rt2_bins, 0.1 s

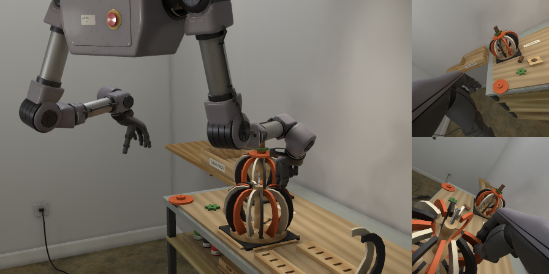R 487 -206 175, 1 9 -100, 75 66 7, 2, tips 14 37 124, 21 54 126, 5 54 125, -12 43 56, -28 40 51. L 372 324 259, 0 0 -100, -100 0 0, 96, tips 15 12 123, 26 -105 124, 5 -106 125, -16 -106 122, -40 -102 103. Base. Camera -971 -943 697, 80 57 -21, 58 -82 0

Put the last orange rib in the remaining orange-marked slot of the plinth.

0 128 128 127 128 128 128 255 126 119 130 128 134 130 128 132 130 128 128 128 128 128 128 128 128 128 128 128 128 0 128 128 128 128 128 128 128 128 128 128 128 128 128 128 128 128 128 128
